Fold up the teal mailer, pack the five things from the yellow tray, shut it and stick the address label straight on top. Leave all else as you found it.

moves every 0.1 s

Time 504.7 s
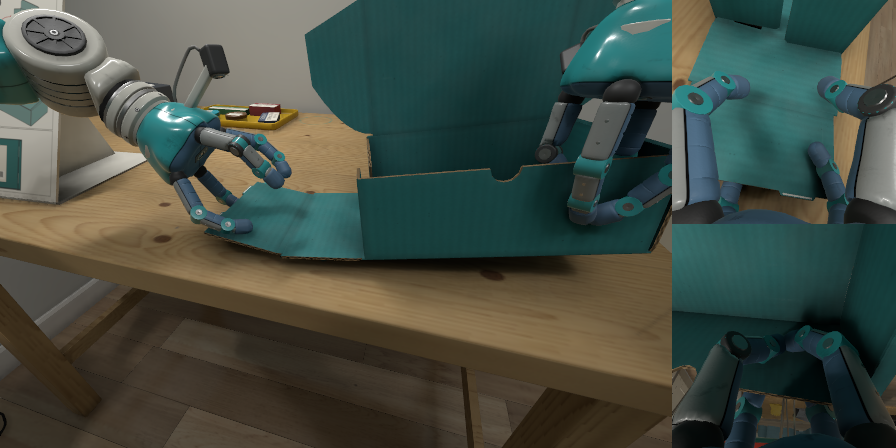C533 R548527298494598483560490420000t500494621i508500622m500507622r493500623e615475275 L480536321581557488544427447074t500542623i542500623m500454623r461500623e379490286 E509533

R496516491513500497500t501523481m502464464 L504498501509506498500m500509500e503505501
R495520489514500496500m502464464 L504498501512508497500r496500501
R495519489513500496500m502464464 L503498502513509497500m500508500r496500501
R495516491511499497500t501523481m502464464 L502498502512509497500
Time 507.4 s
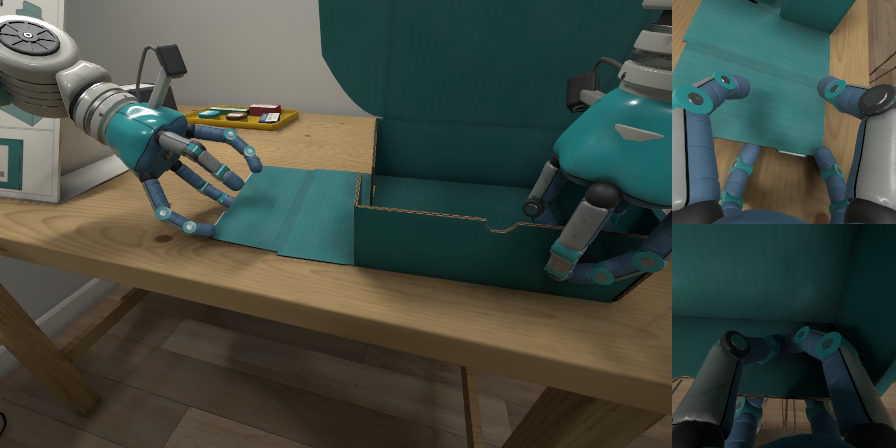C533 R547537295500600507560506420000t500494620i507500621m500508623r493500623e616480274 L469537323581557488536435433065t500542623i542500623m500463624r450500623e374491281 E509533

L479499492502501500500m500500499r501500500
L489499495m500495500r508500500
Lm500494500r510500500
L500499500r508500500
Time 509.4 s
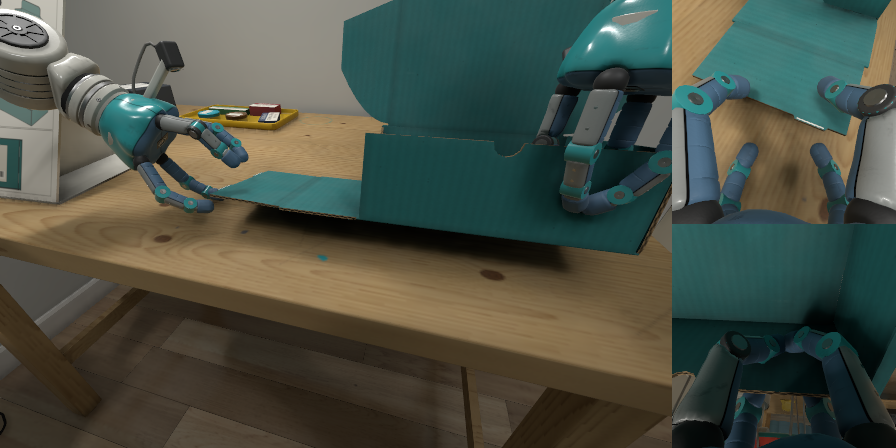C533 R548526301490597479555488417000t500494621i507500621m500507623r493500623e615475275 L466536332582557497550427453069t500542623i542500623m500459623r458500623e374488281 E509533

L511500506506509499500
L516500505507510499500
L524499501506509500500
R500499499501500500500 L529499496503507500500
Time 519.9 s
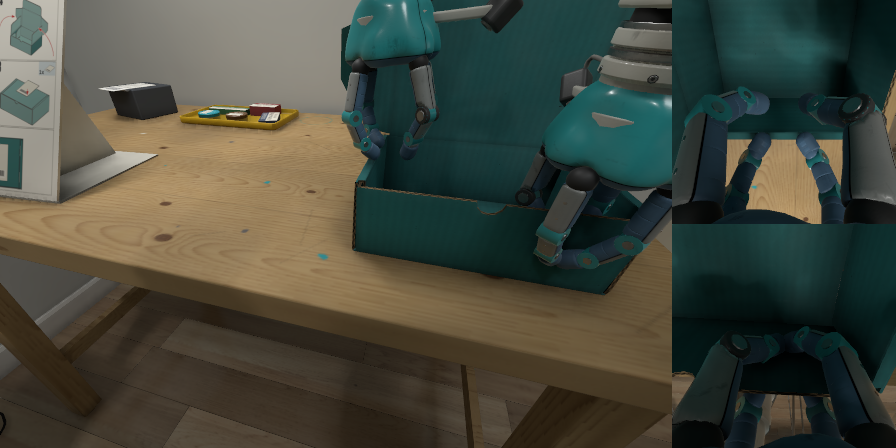C533 R547537298501600506555504417000t500494621i507500621m500508623r493500622e615478275 L515523327510599498549493413035t500524623i524500623m500475623r476500623e441458310 E509533

L501515499
hold
Lm500501502
hold
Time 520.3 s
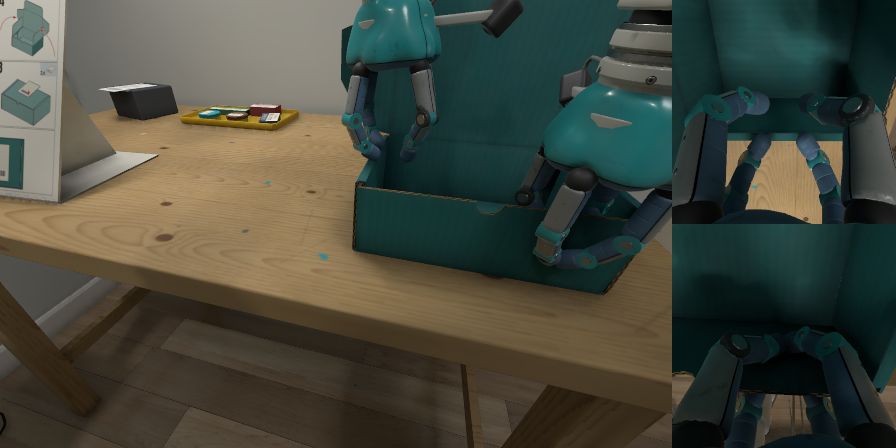C533 R547537299501600506555505417000t500494621i507500621m500508623r493500622e615478275 L515524328509600498549494413035t500524623i524500623m500475622r476500622e441458310 E509533

Lt500503500i503500500m500498502r496500502
R501504499 L500505500t500510500i510500500m500489502r488500502
R501499499 L499493501m500487502r485500502
R501497499 L491481504501496502500m500485502r484500502
L479473507504491506500m500489501r491500501
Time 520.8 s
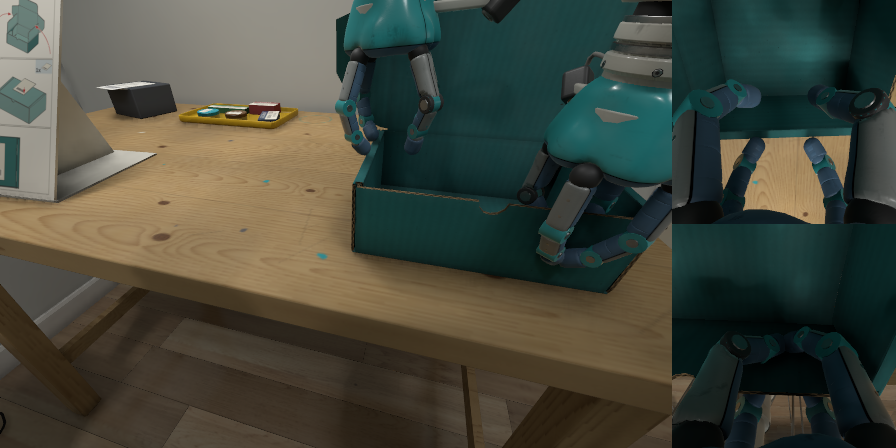C533 R547536298501600505555503417000t500494621i507500621m500507623r493500623e615478274 L513520328508600499551495414055t500534623i533500623m500465624r464500624e440456309 E509533

L466476510506486510500m500498500r500500499
L456484513507481514500m500503499r504500499
L452488516508479517500
L451489516509479517500e492481496
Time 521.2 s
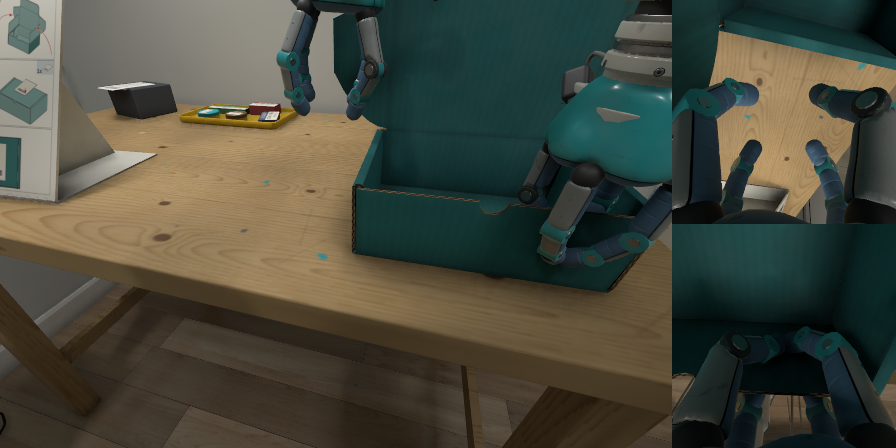C533 R547536298501600505556504417000t500494621i507500621m500507623r493500623e615478274 L496513334488599508570514430057t500534623i534500623m500464623r465500623e434447308 E509533

R498498499501503500500 L451489515509479517500m500502500e493483496
R493498498501507500500 L451489516508478517500e495486496
R488499498500510500500 L451490517508478517500e496493498
R485499498500513500500 L452490516509479518500e497495498
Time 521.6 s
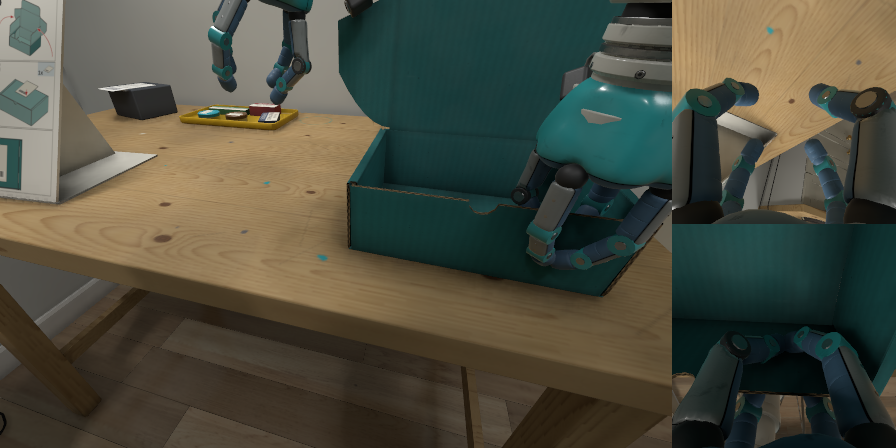C533 R544536297501600505548504412000t500494621i507500621m500507623r493500623e613479276 L474509341460591511581541459055t500534623i534500623m500466623r465500623e431441306 E509533

R484499497500514500500 L452489516509479518500
R484499497501515500500 L452489516509479517500
R484499497501515500500 L451490517509479517500e503496499
R484499497500515500500 L451490517509479517500e506496499
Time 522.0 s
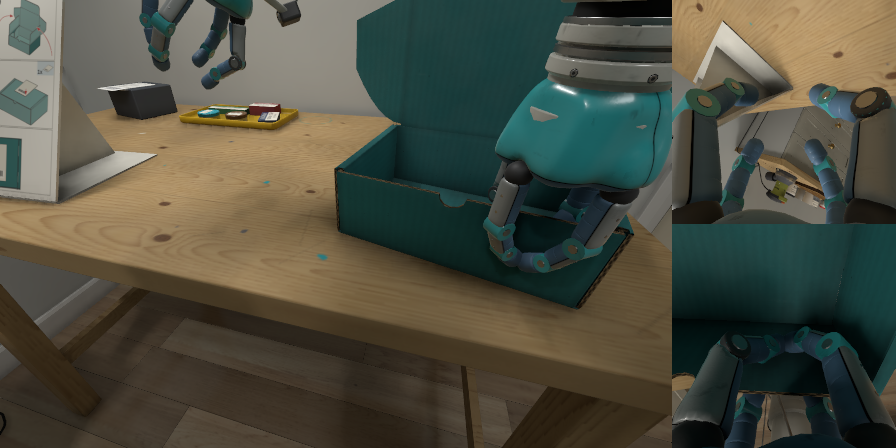C533 R537536296502600505528504404000t500494621i507500621m500507623r493500623e607480279 L452505348436576505576565491055t500534623i534500623m500466623r465500623e431439305 E509533

R484499498500515500500 L452490517509479517500
R484499498500515500500 L451492516508479516500
R483499499500514500500 L450500512506483513500
R483499500500514500500 L452509505505489509500
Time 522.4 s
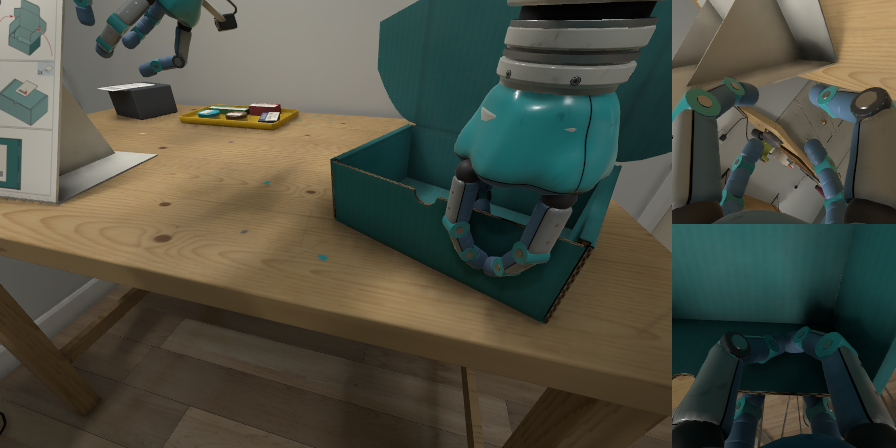C533 R530537296503600504506503400000t500494621i507500621m500507623r493500623e600482282 L430502354421560491558579519055t500534623i534500623m500466623r465500623e430443306 E509533

R483499500501515500500 L458515500503495506500
R483499500501515500500 L469516497501498502500
R484499500500515500500 L483511497
R484498500500514500500
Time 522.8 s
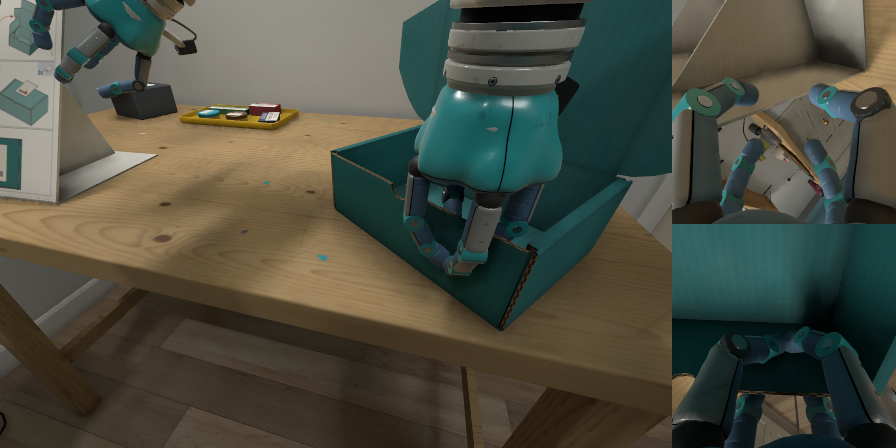C533 R523537296504600503484504401000t500494621i507500621m500507623r493500623e593484285 L417508354418556488553582524055t500534623i534500623m500466623r465500623e423446307 E509533

R486498499500512500500 L499500499
R490499500500510499500
R494499499500506499500
R498499499
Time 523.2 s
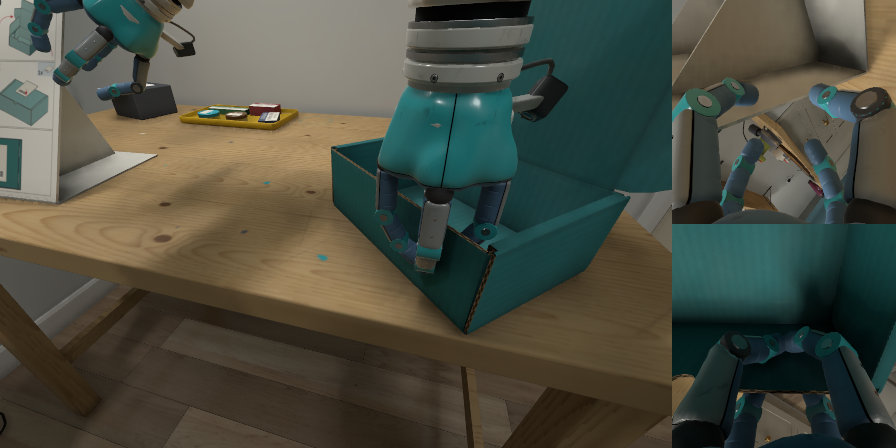C533 R519537296504600503470504405000t500494621i507500621m500507623r493500623e588485286 L416508354418556488553581524055t500534623i534500623m500466623r465500623e423446307 E509533

hold
hold
Rt500516489i476500481m500473479r526500479 L495502499t500495500i495500500m500505500r504500500
Rt500504498i494500497m500493497r507500497 L489506498
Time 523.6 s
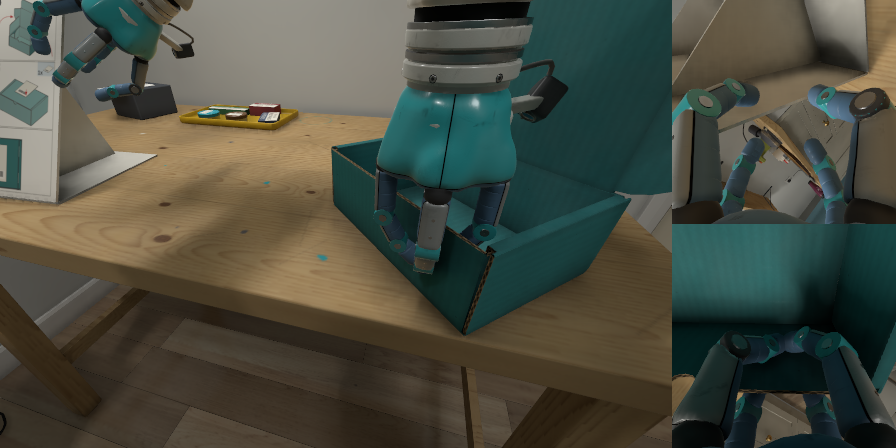C533 R519537296504600503470504405001t500493621i507500622m500507623r493500623e588485286 L415509354418557488553581524050t500532623i532500623m500468623r467500623e422446307 E509533

Rt500499500i501500500m500501500r499500500 L483510497t500495500m500505500r504500500
Rt500498500i503500500m500502500r498500500 L481511497t500495500i495500500m500505500r504500500
R499499499500500500500t500497499i503500499m500503499r497500499 L482511497t500495500i495500500m500505500r504500500
R500497500t500495500i505500500m500507500r494500500 L483510497t500495500m500505500r504500500
